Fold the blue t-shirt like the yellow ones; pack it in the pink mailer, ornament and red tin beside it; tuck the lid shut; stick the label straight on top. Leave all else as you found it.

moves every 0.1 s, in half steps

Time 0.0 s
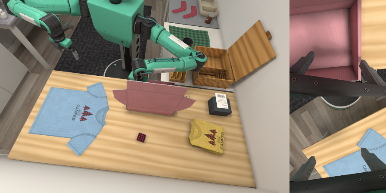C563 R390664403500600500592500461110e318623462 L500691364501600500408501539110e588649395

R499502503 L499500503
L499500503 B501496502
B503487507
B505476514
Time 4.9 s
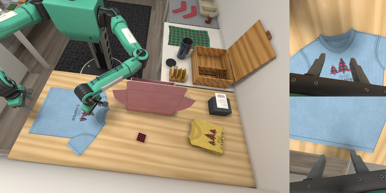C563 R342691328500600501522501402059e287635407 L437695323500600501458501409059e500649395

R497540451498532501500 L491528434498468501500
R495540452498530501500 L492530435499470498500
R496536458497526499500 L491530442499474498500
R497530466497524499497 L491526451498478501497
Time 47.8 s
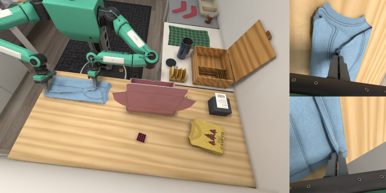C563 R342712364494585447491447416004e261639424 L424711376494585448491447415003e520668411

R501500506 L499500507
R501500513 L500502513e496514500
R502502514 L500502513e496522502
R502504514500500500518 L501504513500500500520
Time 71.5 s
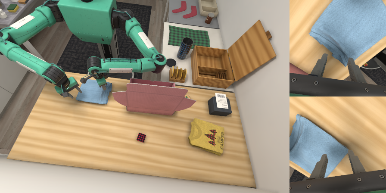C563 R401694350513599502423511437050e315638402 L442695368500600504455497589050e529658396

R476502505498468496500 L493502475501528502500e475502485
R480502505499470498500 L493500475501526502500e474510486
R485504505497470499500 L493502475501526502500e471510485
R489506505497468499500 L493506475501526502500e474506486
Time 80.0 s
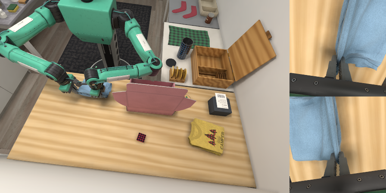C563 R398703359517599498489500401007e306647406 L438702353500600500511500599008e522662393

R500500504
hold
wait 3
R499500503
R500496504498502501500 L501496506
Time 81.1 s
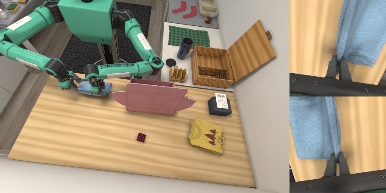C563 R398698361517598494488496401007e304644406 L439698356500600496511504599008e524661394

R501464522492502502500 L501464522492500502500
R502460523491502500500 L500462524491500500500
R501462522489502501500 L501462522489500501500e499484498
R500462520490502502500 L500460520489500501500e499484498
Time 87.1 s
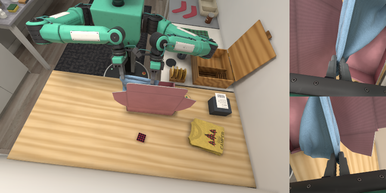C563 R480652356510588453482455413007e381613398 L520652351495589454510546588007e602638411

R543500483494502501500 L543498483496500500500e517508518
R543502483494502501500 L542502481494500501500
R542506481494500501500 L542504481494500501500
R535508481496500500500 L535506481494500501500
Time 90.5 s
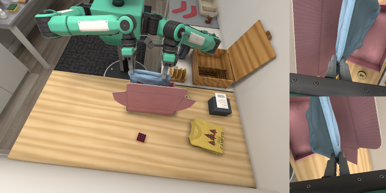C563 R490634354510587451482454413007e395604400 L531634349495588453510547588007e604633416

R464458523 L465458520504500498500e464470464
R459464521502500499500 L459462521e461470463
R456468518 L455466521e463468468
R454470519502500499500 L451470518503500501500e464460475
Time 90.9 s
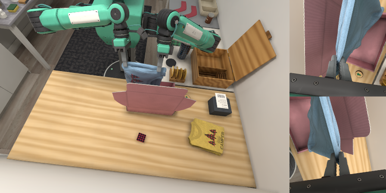C563 R482626358511588453482455412007e388601403 L523626353495589455510546588007e599625411

R449476519503500501500 L448476517e463458477
R446482516 L446480516e461458478
R444488513503500501500 L443488515502500499500e458468471
R441494512 L442494513
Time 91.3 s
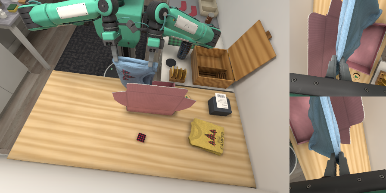C563 R471622361511588454483456412007e378600405 L512621356495590456510544589007e592615409

R441500510502500499500 L442498509502500499500e453482465
R442502509504500498500 L442500509503500501500e456472476
R443500511 L441500512503500501500e454472477
R443498511503500501500 L441500512502500499500e451482470
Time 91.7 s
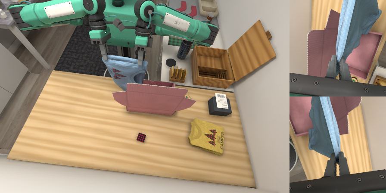C563 R459622362511589456482458411007e367602408 L500621357496591458510542590007e584608405

R441500512 L441500510502500499500e446488463
R441502510503500501500 L441500510503500501500e444492464
R442502509504500500500 L441502510503500501500e445494466
R442500509 L441502510502500499500e443494467
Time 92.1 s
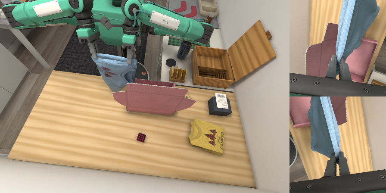C563 R446622364511590458483460410007e356605412 L487621359496591460510541591007e574604400

R442500509502498499500 L442500509502500499500e442494470
R442500509 L443500511503500501500e443496471
R442500509503500501500 L441500512503500501500
R444500508 L442500509
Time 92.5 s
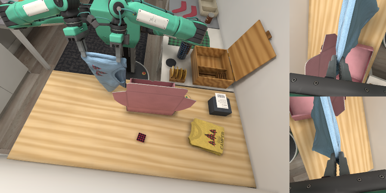C563 R433622365512591459483461409007e346608416 L474621360496592461510539592007e564600396

R444500508503500501500 L442502509502500499500
R444500508502500499500 L442502509
R444500508502500499500e465524519 L444502508503500501500
R443502506e467520520 L443500506
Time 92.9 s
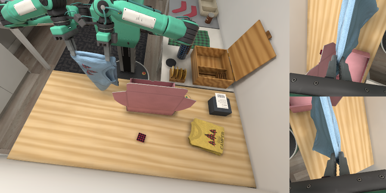C563 R421622366512591461483463409007e337611422 L462622361497593463510537592007e552598393

R445502501503500501500 L444502502
R446504498 L445504499502500499500
R446504497502500499500 L446506497e440506484
R444506493502500499500 L446506494e441506487
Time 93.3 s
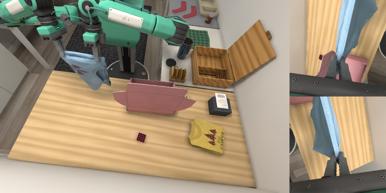C563 R408622366512592462483464408007e330615428 L449622361497593464510536593007e540596391

R446506492 L446506494501500502500e440510486
R450504492503500501500 L447506491
R456504491 L454506491
R464504493 L464506493500500500500
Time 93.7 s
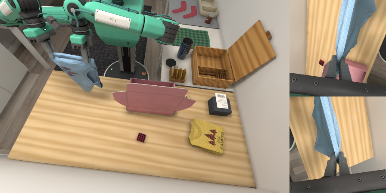C563 R397624363512592464483466407007e324619433 L438623358497594465510535593007e529596390

R473504495 L474504497
R481502498500500500500 L482502499
R492500502 L492502502
hold
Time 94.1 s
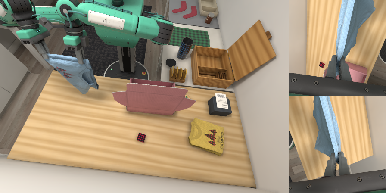C563 R391624362512592464483466407007e322620435 L433624357497594465510535593007e524596390

hold
L503500503
hold
hold
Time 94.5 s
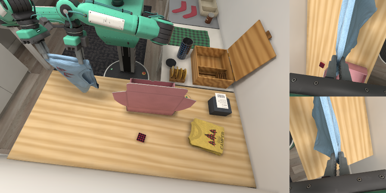C563 R392624362512592464483466407007e322620435 L433624357497594465510535593007e524596390

R505500502 L504500505
R508500503 L506500504
hold
hold
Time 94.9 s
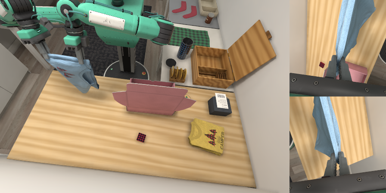C563 R392624362512592464483466407007e323620434 L433624357497594465510535593007e524596390

hold
hold
hold
hold
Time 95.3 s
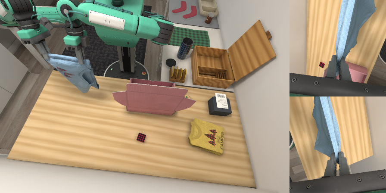C563 R392624362512592464483466407007e323620434 L433624357497594465510535593007e524596390

hold
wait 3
R502500495 L503502497
R502500486 L503502488
R503502477497500499500 L502502475498500501500
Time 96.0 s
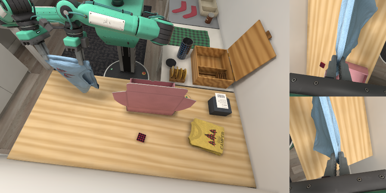C563 R392624360512592464483466407007e323620433 L433624355497594465510535593007e524597390

R501502469496500500500 L500504467496500500500
R499502461494500501500 L499504461494500501500
R501504453494502501500 L500504456494502501500e482518491
R502504451494502501500 L501504453494500501500e481518491
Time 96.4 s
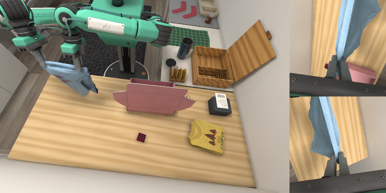C563 R392625350512591460483462409007e325621430 L432625345496592462511539592007e523598389

R500504452494500501500 L500504452494500501500e478520490
R500502452492500502500 L500504452492500502500
R500502452492502502500 L500504452492500502500
R501504453494502501500 L500504452494500501500
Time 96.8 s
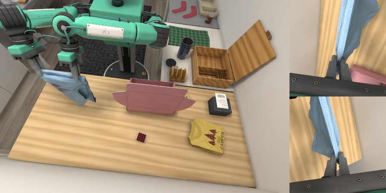C563 R391626339511589456482458411007e329621426 L432626334496590457510543590007e521600388

R502504453494502501500 L500504452494500501500
R500504452494502501500 L500504452494500501500
R500502452494500501500 L501504453493500503500
R500502452492500502500 L501504453492500502500
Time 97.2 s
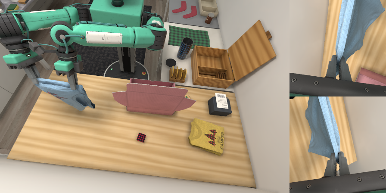C563 R390627328510587452482454413007e332622422 L431626323495588453510547588007e517602387

R502502451492502502500 L501504453494500501500
R501504453494502501500 L498504453494500501500e455522494
R501504453494500501500 L501504453494500501500
R500502458494500501500 L499502461494500501500
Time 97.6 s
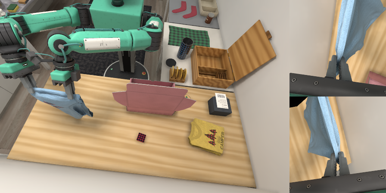C563 R389628317509585448482450415007e337622418 L430627312495586450510550586007e513604387

R502502466494502501500 L501504469495500503500
R502502475 L503502477495500503500
R503500483496500500500 L502502486
L502502495
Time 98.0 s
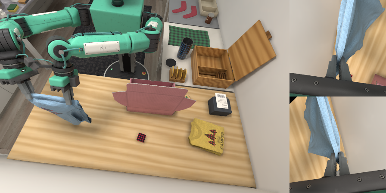C563 R389628311509583446482448417007e339622415 L430628306494585448509553584007e510605386

R501498502
hold
hold
hold
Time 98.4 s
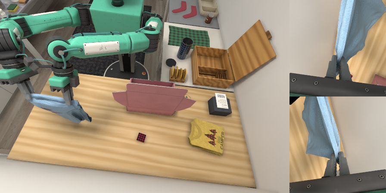C563 R389628311509583445481447417007e339622415 L430628306494585447509553584007e510606386

R503500503
hold
hold
hold
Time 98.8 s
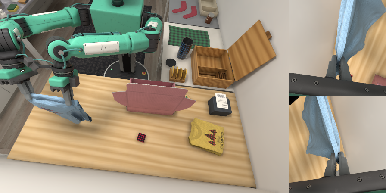C563 R389628311509583445481447417007e339622415 L430628306494585448509553584007e510606386

hold
hold
hold
R504504509 L503506507
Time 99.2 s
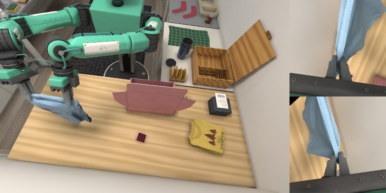C563 R389628311509583445481447417007e339622415 L430628306494585448509553584007e510606386

R504510514 L504510514
R504518518 L504518518
R506522522 L506522522
R505528526 L506528528
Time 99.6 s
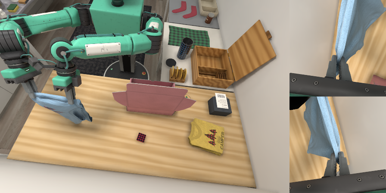C563 R390632314509583445481447417007e337624417 L430632309494585447509553584007e513607385

R505532531 L506532532
R506534532e494518501 L507534534e505520491
R506532532 L506534532
R507532534 L506532532
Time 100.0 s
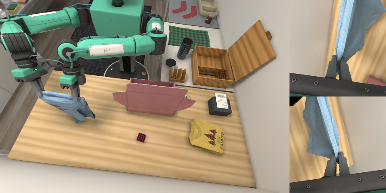C563 R390639321509583445481447417007e332627421 L431639316494585447509553584007e519608384

R506534532 L506534532
R506534532 L504534533
R504532533 L506534532
R506532532 L506534532
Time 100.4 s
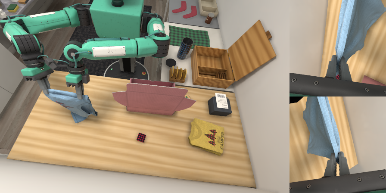C563 R391646327509583445481447417007e327631425 L432646322494585447509553584007e523610383

R506534532 L507534534
R506534532 L506534532
R504532533 L506534532
R506532532502500499500 L504534533e498520492
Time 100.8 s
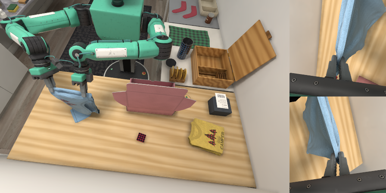C563 R392654334509583445481447417007e323634428 L433654329494585447509553584007e526612382

R506534532 L505534535
R506532532 L507532534
R506532532 L506534532502500499500
R506532532 L506534532
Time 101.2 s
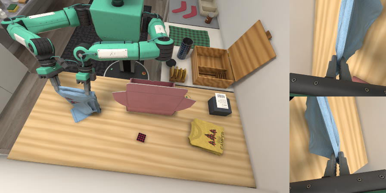C563 R392661340509583446481448417007e320638432 L433661335495585447509553584007e529614382

R506534532 L504532533
R504532533502500499500 L504532533
R504532533 L506534532502500499500
R505534531 L506534532
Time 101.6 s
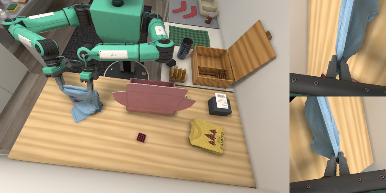C563 R393668347509584446481448416007e317641435 L434668342495585448510552585007e530616381

R505534531 L506534532503500501500
R506534532503498501500 L506534532e497522493
R506534532 L506534532
R506534532 L506534532
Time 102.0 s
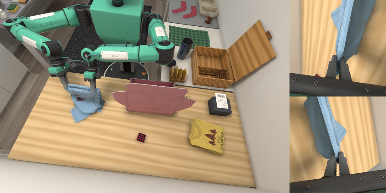C563 R394676353509584447482449416007e315644439 L435675348494586449509552585007e531618380

R506534532 L505536531502500499500
R505534531502500499500e500514500 L505536531
R504534529e500510500 L504534531502500499500
R505534531 L504534531
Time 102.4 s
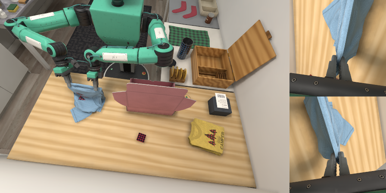C563 R395683359510585448482450415007e313646442 L436683354495586449510551586007e530621379

R505534531503500501500 L506536532503500501500
R504536531 L506536532
R505534531 L505534531
R506534532502500499500 L505534531502500499500
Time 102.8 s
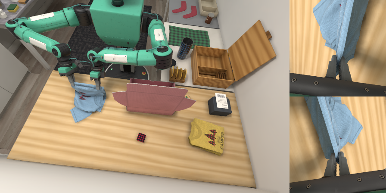C563 R395691366509585449482451415007e312649445 L436690361495587450510550586007e530625378

R505534531 L505536531
R505534531502500499500 L504536533502500499500
R505534531 L504534533502500499500e491522495
R506534532503498501500 L506534532504500500500
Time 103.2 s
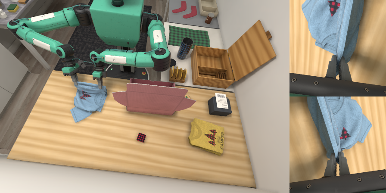C563 R396698372510586450482452414007e310652448 L437698367495587452510549587007e528628377

R504534533504498500500 L505534531
R505534531 L505536531
R505534531503500501500 L504534533502500499500
R505532535504500500500 L506532537504500500500
